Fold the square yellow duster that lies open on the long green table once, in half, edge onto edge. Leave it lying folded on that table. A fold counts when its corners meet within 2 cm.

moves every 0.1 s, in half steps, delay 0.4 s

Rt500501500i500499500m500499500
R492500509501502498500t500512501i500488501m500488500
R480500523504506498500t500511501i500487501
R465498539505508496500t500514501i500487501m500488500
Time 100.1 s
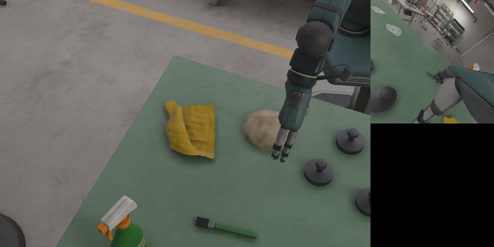C554 R549773441500600500453500412096t515488623i521606624m504606625e601714546

R454498553507512497500t500502500i500499500m500499500
R439498568508516495500t500510501i500495501m500497500
R433500578509518494500t500504500i500497500m500495500
R428506582509520494500i500497500m500495500
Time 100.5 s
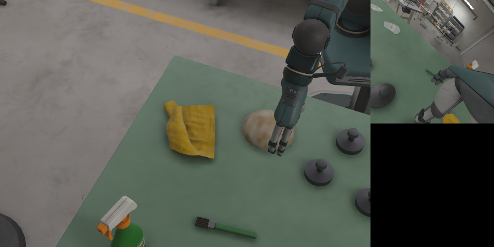C554 R546773444502600502450502413081t515498624i521594625m504596625e601714547

R427508584509520494500i500499499m500495500
R427514584509520494500t500504500i500499500m500498500
R428520582508520495500t500514500i500492500m500495500
R429532580507520493500t500504500i500497500m500498500
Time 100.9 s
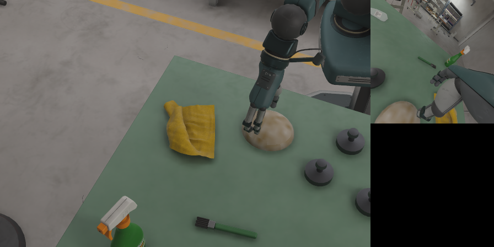C554 R534773459506600507440509421068t515506625i521588626m504591625e599713551

R432544575507518493500t500496500i500501500m500500499
R440558564508516491500m500502500
R453566551508512491500
R466564535507508493500
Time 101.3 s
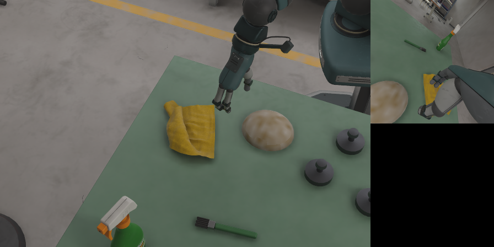C554 R519777477512599511429516432057t515513625i521584626m504586625e595713555

R476560523507504493500
R485548512504502493500
R491536506503502495500
R498520503
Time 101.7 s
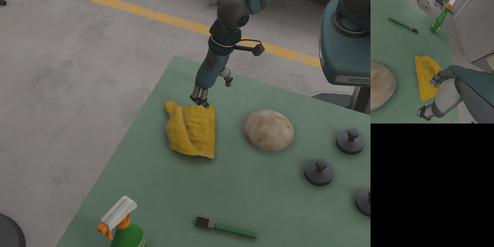C554 R508790489520597515423525441065t515507625i521587626m504588625e588715555

R499508502
hold
hold
hold
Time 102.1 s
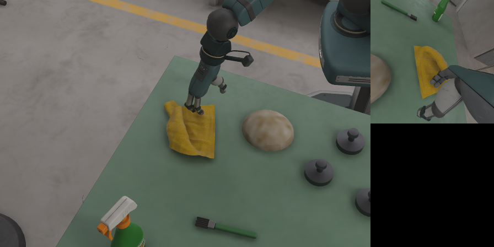C554 R506800492525595518423531444066t515507625i521587626m504588625e582719552

R500500500
R500504500
R500506500
R500506500
R500506500
R500506500
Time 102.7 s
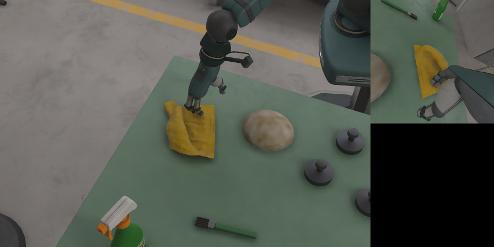C554 R506800492525595518423531444066t515507625i521587626m504588625e582719552

R500506500
R502506501
R502508501
R502512501
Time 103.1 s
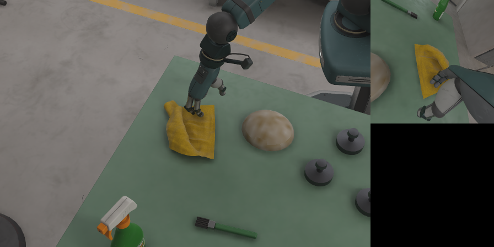C554 R505802492525595518423531444066t515507625i521587626m504588625e581719552

R500500500
Ri500502500
hold
hold
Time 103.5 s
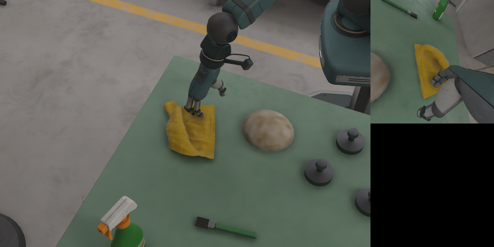C554 R505802491524595518423530444065t515507625i521586626m504587625e581719552

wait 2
R508502513
R516504523501502498500
R523504531i501499500
R525504538501502498500
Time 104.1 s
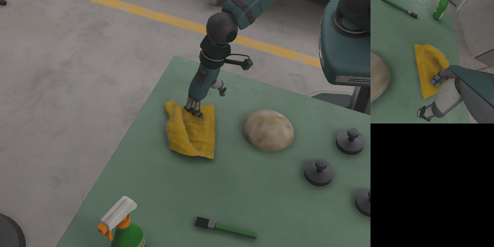C554 R505802491525595518423530444066t515506625i521588626m504587625e581719552

R532504547501504498500
R534504551501504498500
R532504547501504498500
R528504542501504498500i499500500
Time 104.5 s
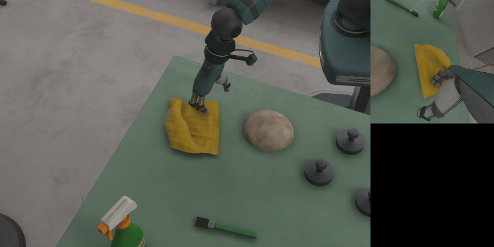C554 R509802496525595518423530445066t515506625i521588625m504587625e584717555

R522504533
R517504525502502497500
R509504515
hold
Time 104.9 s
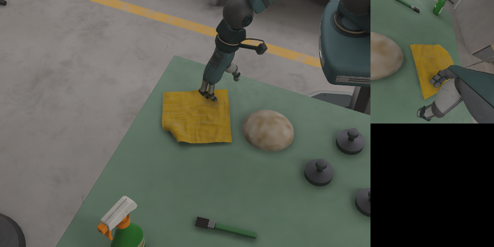C554 R516802506525595517421530447066t515506625i522587625m504587625e592712561

hold
hold
R501504513501506498500
R505504525499510497500
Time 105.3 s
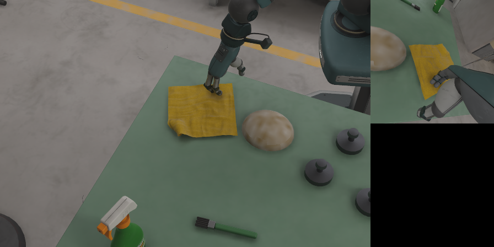C554 R519802510526595517420531448066t515506625i521587625m504587625e595710564

R509504534498514496500
R511504538498518496500
R509502534498516496500i500501500
R506502528499512497500
hold
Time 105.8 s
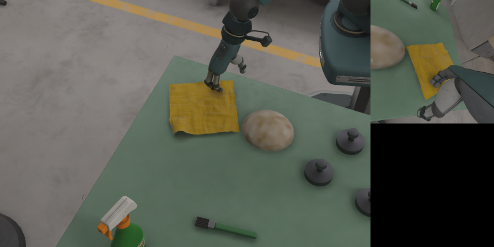C554 R520802513527595515418531452066t515506625i521587625m504587625e596710565

R501502506500502500500i500501499
hold
hold
Ri500500501
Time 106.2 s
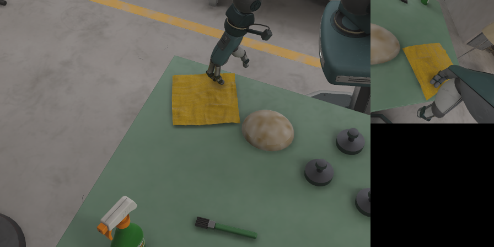C554 R522802519530595510414531460066t515506625i521587625m504587625e600708569

R498498499501500498500
R493486493501498498500
R483476482500496500500
R471474467502492501500
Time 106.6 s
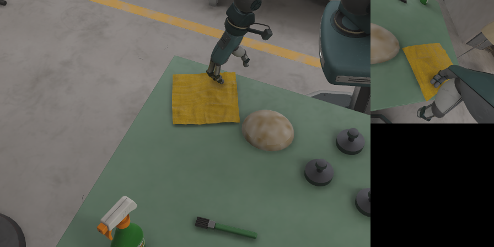C554 R522802519529595510414531460066t515506625i521588624m504587625e601708569

R460478455502488501500
R450482444502486501500
R449488439502486501500
R448496437502486501500
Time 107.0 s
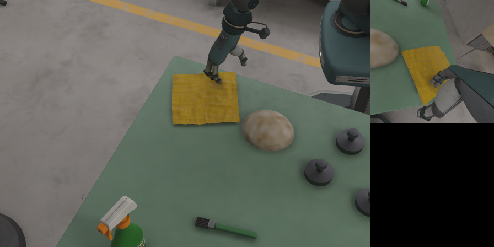C554 R519799516529595511415531458066t515506625i521588626m504587625e599708568

R448502440501486503500
R457510448501490503500
R468516460501492503500
R479518477
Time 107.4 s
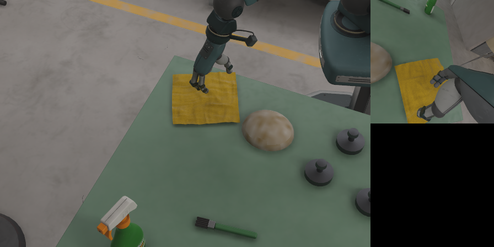C554 R508795504528595516419532450066t515506625i521588626m504587625e589713561

R490516489500498500500
R498508496
hold
R500500500499500502500
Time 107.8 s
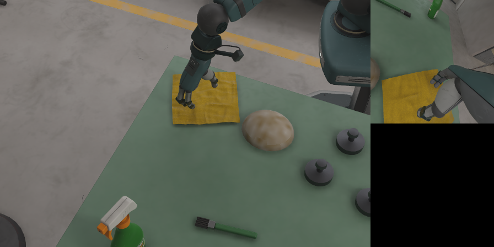C554 R500798494525595519423532445066t515506625i521588626m504587625e579720553

hold
hold
hold
R502504501
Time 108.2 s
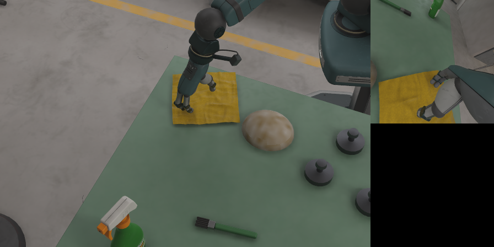C554 R499799494525595519423532445066t515506625i521588626m504587625e577722551

R502508501
R500508500
R500508500
R500506500
R500506500
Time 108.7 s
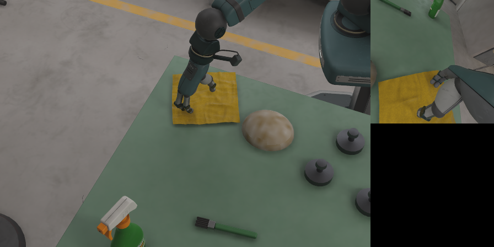C554 R499800494525595519423531444066t515506625i521588626m504587625e578722551

R500506500
R499508502
R500500500
R502498501
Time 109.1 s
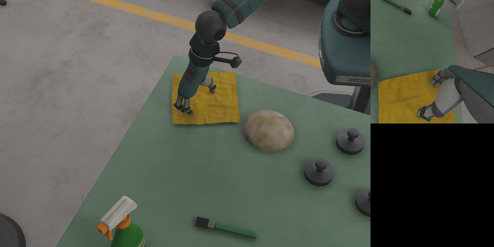C554 R499802493525595519423531444066t515506625i521588626m504587625e577722551

hold
hold
hold
hold
